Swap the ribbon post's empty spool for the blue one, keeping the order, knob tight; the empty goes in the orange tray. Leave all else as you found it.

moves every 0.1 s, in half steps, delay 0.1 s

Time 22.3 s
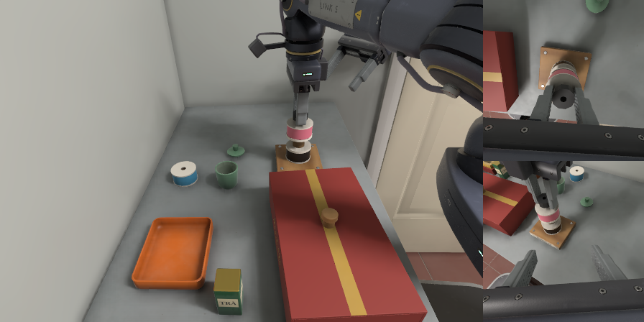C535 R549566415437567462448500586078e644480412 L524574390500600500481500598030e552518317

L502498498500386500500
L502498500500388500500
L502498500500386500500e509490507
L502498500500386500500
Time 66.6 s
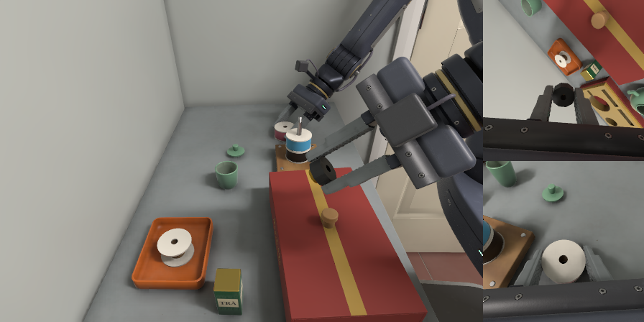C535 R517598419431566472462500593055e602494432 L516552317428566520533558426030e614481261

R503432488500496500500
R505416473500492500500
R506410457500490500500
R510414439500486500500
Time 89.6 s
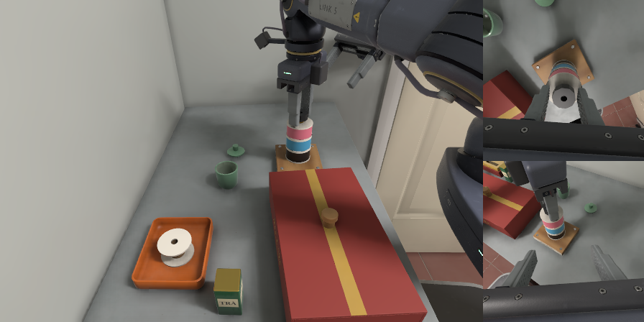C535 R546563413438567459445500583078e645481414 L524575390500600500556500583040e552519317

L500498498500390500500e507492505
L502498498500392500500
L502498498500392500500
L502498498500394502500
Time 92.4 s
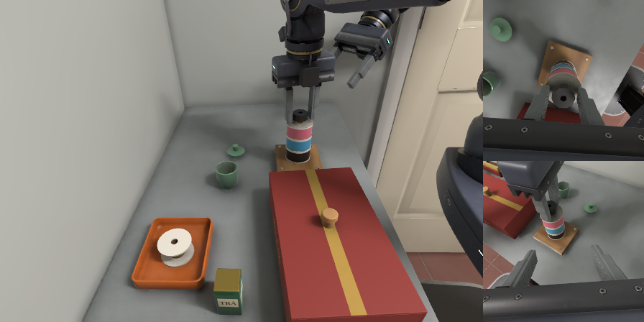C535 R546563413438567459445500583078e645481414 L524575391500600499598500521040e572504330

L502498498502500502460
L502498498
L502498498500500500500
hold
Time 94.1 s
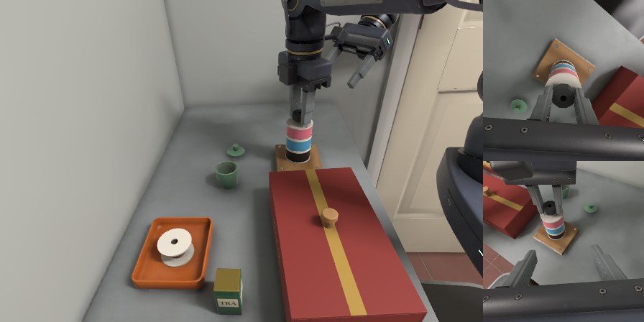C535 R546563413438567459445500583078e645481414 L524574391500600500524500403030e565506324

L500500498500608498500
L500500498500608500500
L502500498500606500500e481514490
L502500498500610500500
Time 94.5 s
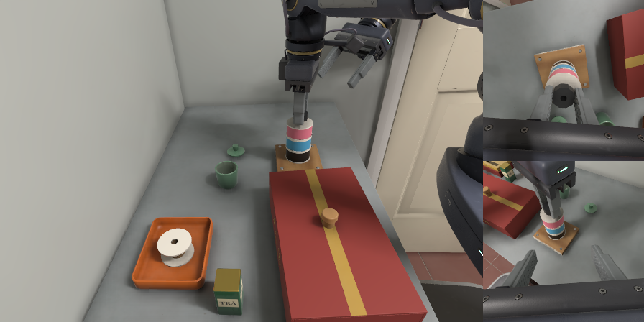C535 R546563413438567459445500583078e645481414 L524574390500600500447500415030e562508322

L502500498500610500500
L502500498500610500500
L502500498500608500500
L502500498500610500500
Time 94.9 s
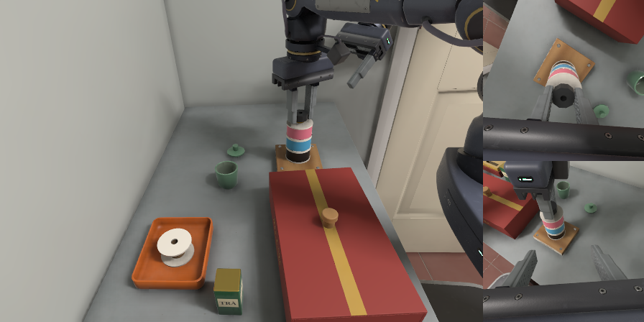C535 R546563413438567459445500583078e645481414 L524574390500600500405500469030e559510320

L502500498500610500500
L502500498500610500500
L502500498500606500500e482518496
L502500498500610500500
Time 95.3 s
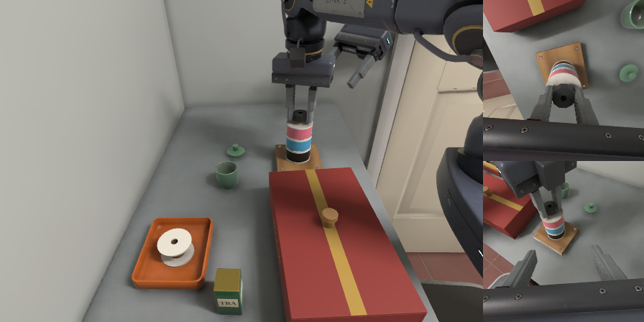C535 R546563413438567459445500583078e645481414 L524575390500600500412500548030e557512319

L502500498500608500500
L502500498500608500500
L502500498500608500500
L502500498500608500500
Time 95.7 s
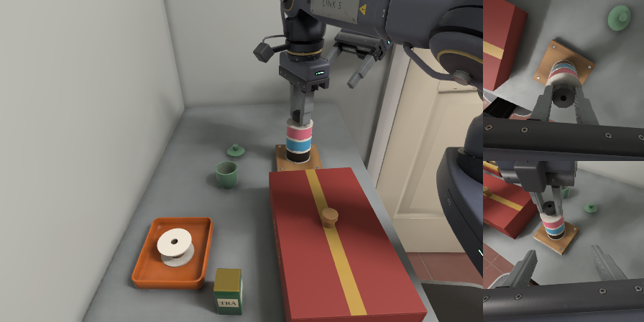C535 R546563413438567459445500583078e645481414 L524575390500600500485500599030e553516317

L502500498500608500500
L502500498500608500500e488518499
L502500498500600500510
L502500498500562500500
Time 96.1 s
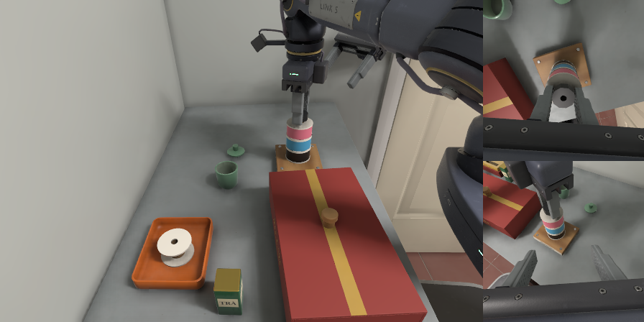C535 R546563413438567459445500583078e645481414 L524575391500600500559500581030e551519317

L502500498500522500500
hold
hold
hold
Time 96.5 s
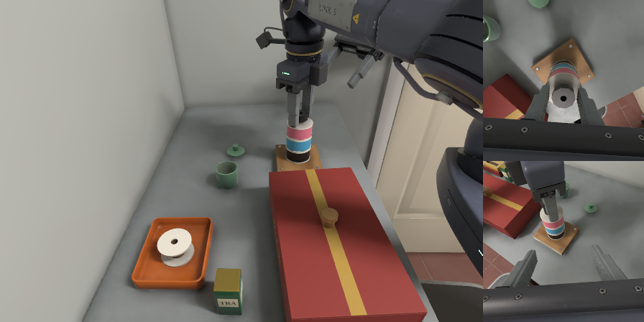C535 R546563413438567459445500583078e645481414 L524575390500600500567500574040e551520317

L502498498500492500500
L502498498500454500500
L502498498500414500500
L502498498500396500500e506492503
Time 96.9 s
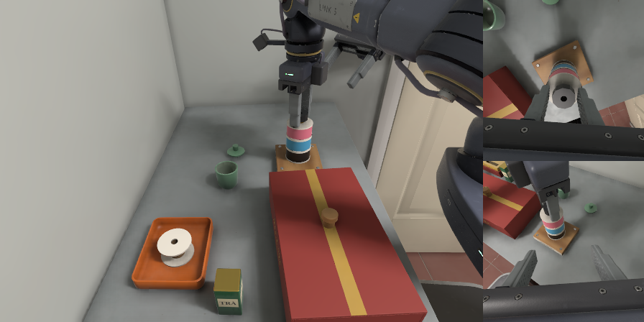C535 R546563413438567459445500583078e645481414 L524575390500600500539500592040e552518317

L502498498500394500500
L502498498500394502500
L502496498500392502500
L502498498500390500500
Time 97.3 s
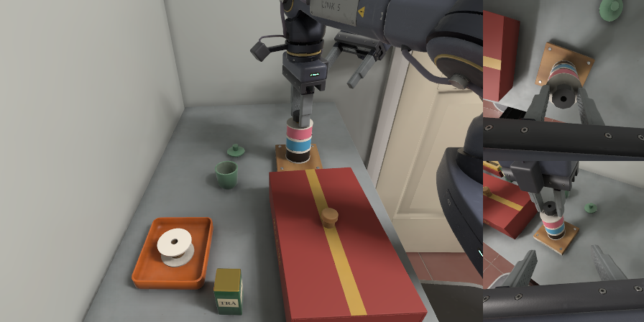C535 R546563413438567459445500583078e645481414 L524575390500600500461500592040e554515318

L502498498500390500500e507494507
L502498500500394500500
L502498498500392500500
L502498498500394500500
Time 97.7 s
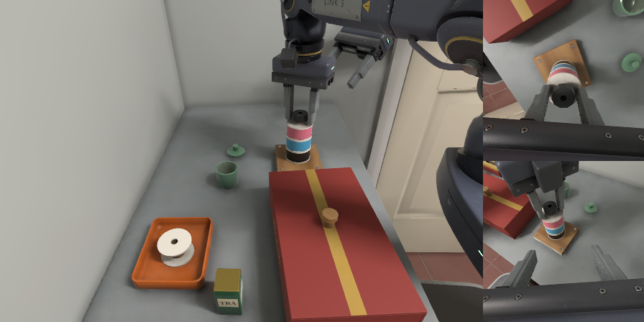C535 R546563413438567459445500583078e645481414 L524575391500600500406500535040e556513319

L502498498500392500500
L502498498500390500500
L502498498500394500500
L502498498500394500500e509492507
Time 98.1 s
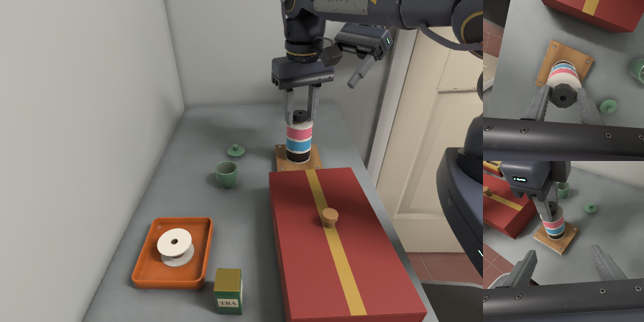C535 R546563413438567459445500583078e645481414 L524575391500600500406500465040e559511320

L502498498500392500500
L502498498500390500500
L502498498500392500500
L502498498500392500500
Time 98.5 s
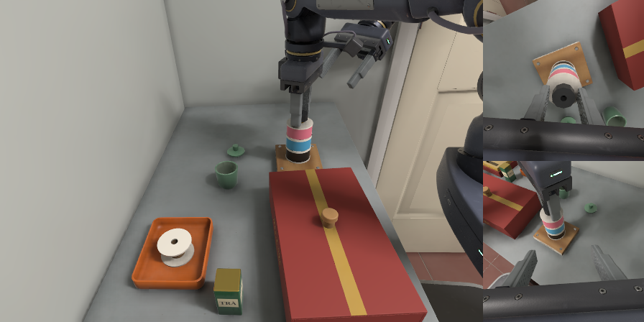C535 R546563413438567459445500583078e645481414 L524575391500600500460500408040e562509322

L502498498500392500500
L500498498500390502500
L502498498500394502500e511494509
L502498498500392500500
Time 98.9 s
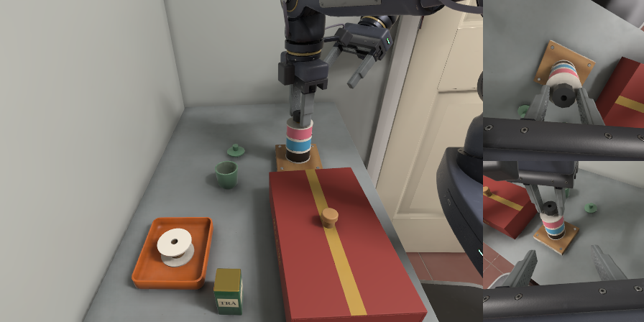C535 R546563413438567459445500583078e645481414 L524575391500600500538500408040e565506324

L502498498500392500500
L502498498500394500500
L502498498500394500500
L502498498500392500500
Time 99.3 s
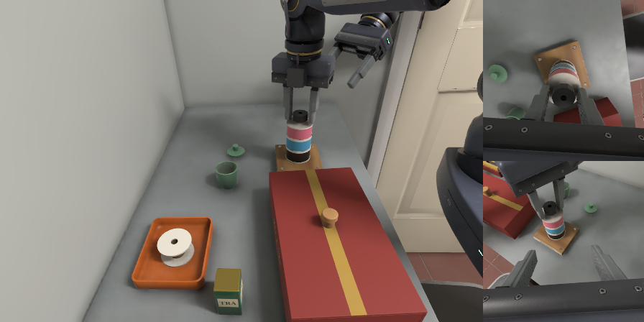C535 R546563413438567459445500583078e645481414 L524575390500600500596500472040e569505327

L502500498500398500500
L502500498500438502500
L502498498500476502500
L502496498500496500500
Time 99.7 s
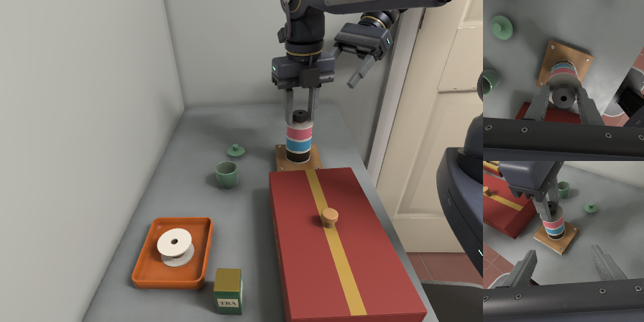C535 R546563413438567459445500583078e645481414 L524575390500600500598500521040e572504329

L502498498500500500460
hold
hold
hold
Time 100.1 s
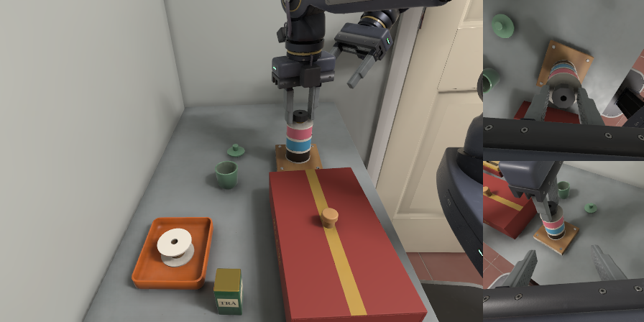C535 R546563413438567459445500583078e645481414 L524575391500600500598500522030e572504329

hold
hold
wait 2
L502500498500548500500
L502500498500594500500
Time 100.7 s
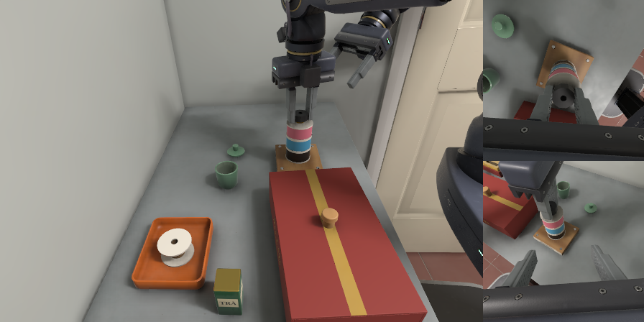C535 R546563413438567459445500583078e645481414 L524575391500600500598500518030e572504329

L502500498500612500500e476508482
L502500498500612498500
L502500498500612498500
L502500498500612500500
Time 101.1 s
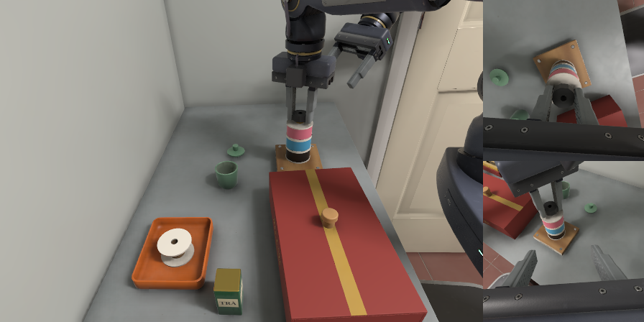C535 R546563413438567459445500583078e645481414 L524575391500600500574500432030e567505326

L502500498500614500500
L502500498500612498500
L502500498500614498500
L502500498500614500500
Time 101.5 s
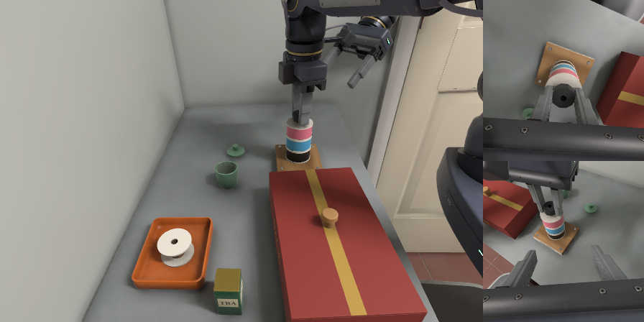C535 R546563413438567459445500583078e645481414 L524575391500600500509500400030e565507324

L502500498500612500500
L502500498500610498500e479518492
L502500498500612500500
L502500498500612500500
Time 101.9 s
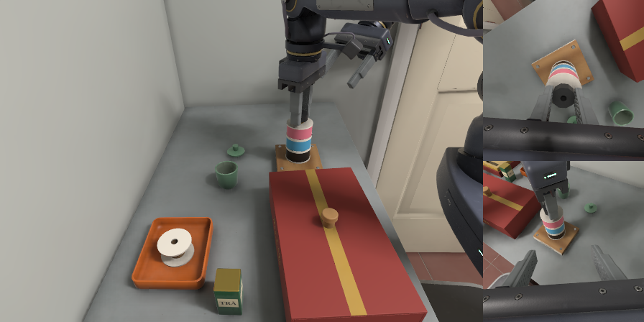C535 R546563413438567459445500583078e645481414 L524575390500600500432500427030e561509321

L502500498498612500500
L502500498500614500500
L502500498500612500500
L502500498500612500500e483518496
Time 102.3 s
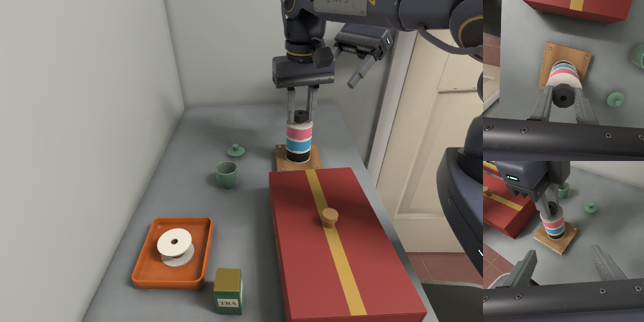C535 R546563413438567459445500583078e645481414 L524575390500600500401500511030e557512319

L502500498500614500500
L502500498500612500500
L502500498500614500500
L502500498500606500500
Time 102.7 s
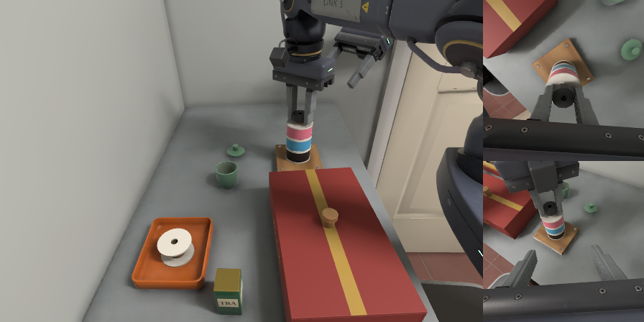C535 R546563413438567459445500583078e645481414 L524575390500600500442500581030e555515318

L502500498500582500500
L502500498500554500500
L502500498500540500500
L502500498500538500500e492510499
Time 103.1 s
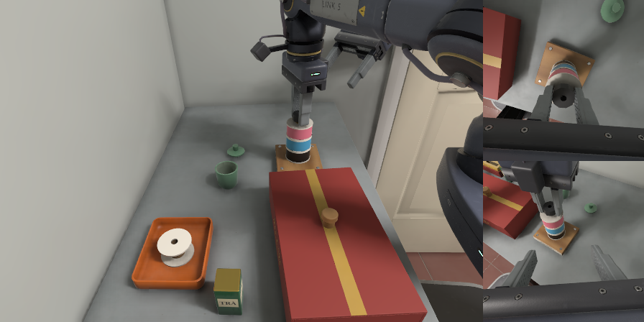C535 R546563413438567459445500583078e645481414 L524575390500600500482500598030e554516318

L502500498500536500500
L502500498500536500500
L502500498500536500500
L502500498500536500500
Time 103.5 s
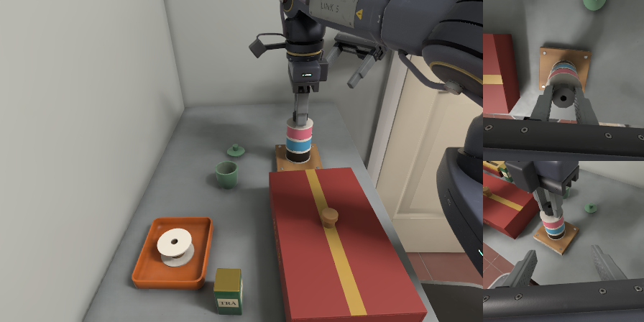C535 R546563413438567459445500583078e645481414 L524575390500600500512500599030e552518317

L502500498500528500500
L504500498500522500500
L502498498500492500500
hold
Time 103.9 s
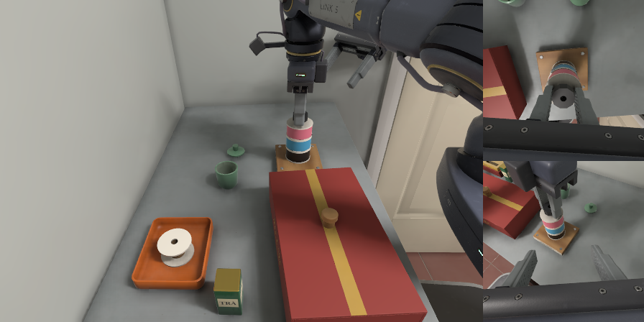C535 R546563413438567459445500583078e645481414 L524575391500600500520500598030e552518317

hold
L502498498
hold
L502498498500498500512
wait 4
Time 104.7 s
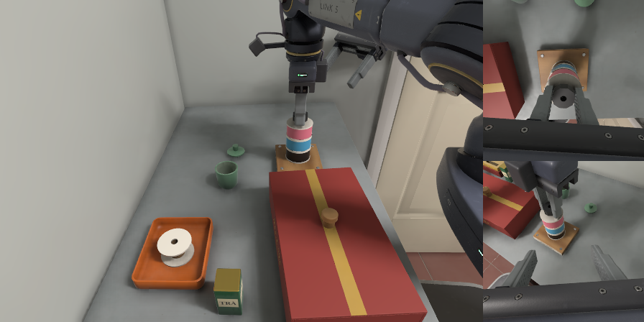C535 R546563413438567459445500583078e645481414 L524575391500600500518500598031e552518317

hold
L502492498
L502482498
L498460498502500504538
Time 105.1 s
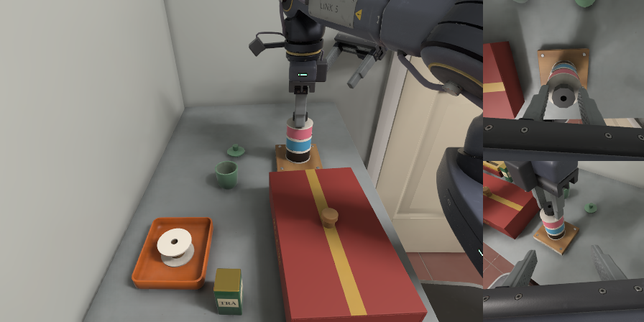C535 R546563413438567459445500583078e645481414 L524574390500600500517500599042e552518318

L492436497505502508500
L479426492509502515500
L465434487516500523500
L456444484521500528500
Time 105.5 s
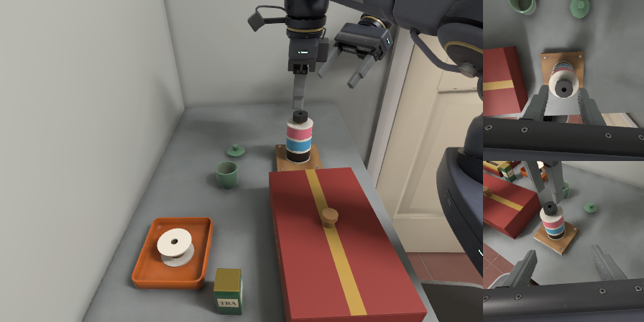C535 R546563413438567459445500583078e645481414 L520561390492600505518496598056e556511314

L452450484523500530500
L452454484523500532500
L452456484523500532500e505478443
L452454484521500532500
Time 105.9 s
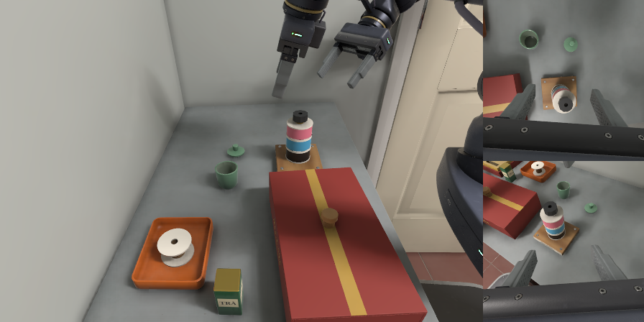C535 R546563413438567459445500583078e645481414 L511552387473594519520486597080e557505304

L454454484521500530500
L454452484523500530500
L454452484523500530500
L458456486521500528500
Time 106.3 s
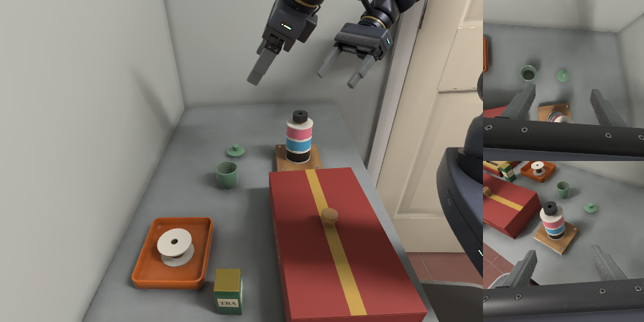C535 R546563413438567459445500583078e645481414 L500542384452581534524475594080e559501292

L460458486519500528500
L471466489514500523500
L481476492511500515500
L491488495
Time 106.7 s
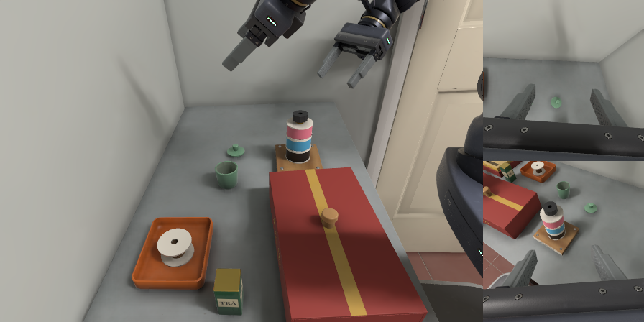C535 R546563413438567459445500583078e645481414 L491533382437564545531467589080e563498284

L496496496
L500498498500500502500
hold
hold
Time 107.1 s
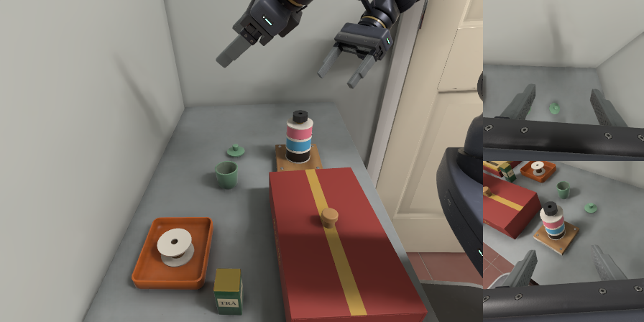C535 R546563413438567459445500583078e645481414 L490532381436561546531466589080e563498284

hold
hold
hold
hold
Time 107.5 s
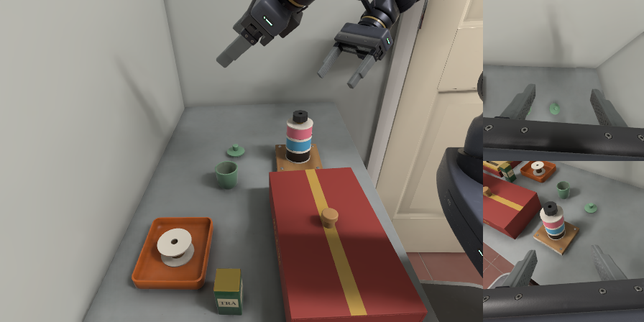C535 R546563413438567459445500583078e645481414 L490532381436561546531467589080e563498284

hold
hold
hold
hold
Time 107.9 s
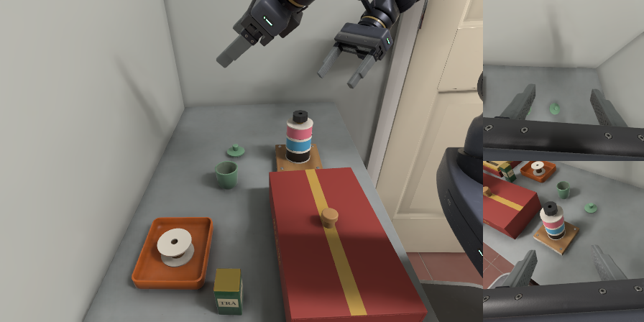C535 R546563413438567459445500583078e645481414 L490532381436561546531467589080e563498284

hold
hold
hold
hold
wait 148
done
